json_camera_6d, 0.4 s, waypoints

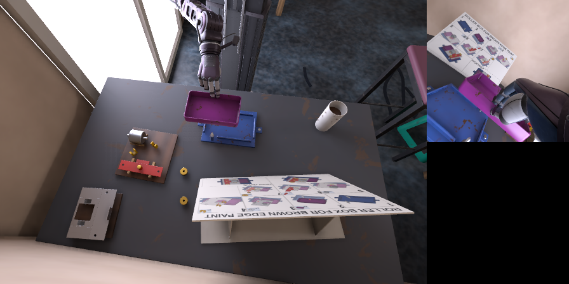R 7 -157 693, 7 71 70, -8 70 -71, 0, tips 14 36 103, 20 46 105, 5 45 105, -9 36 47, -18 35 43. Base. Camera 694, -1 -42 -91
{"arm": {"position": [0.007, -0.157, 0.693], "rotation": [0.994, 0.011, -0.107, -0.084, 0.700, -0.709], "gripper": 0.000, "thumb": [0.014, 0.036, 0.103], "index": [0.020, 0.046, 0.105], "middle": [0.005, 0.045, 0.105], "ring": [-0.009, 0.036, 0.047], "little": [-0.018, 0.035, 0.043]}, "base": [0.000, 0.000, 0.000]}

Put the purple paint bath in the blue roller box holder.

{"arm": {"position": [0.064, -0.140, 0.720], "rotation": [0.996, -0.016, -0.086, -0.055, 0.651, -0.757], "gripper": 0.000, "thumb": [0.018, 0.073, 0.078], "index": [0.014, 0.022, 0.091], "middle": [0.003, 0.022, 0.089], "ring": [-0.009, 0.035, 0.047], "little": [-0.018, 0.035, 0.043]}, "base": [0.000, 0.000, 0.000]}
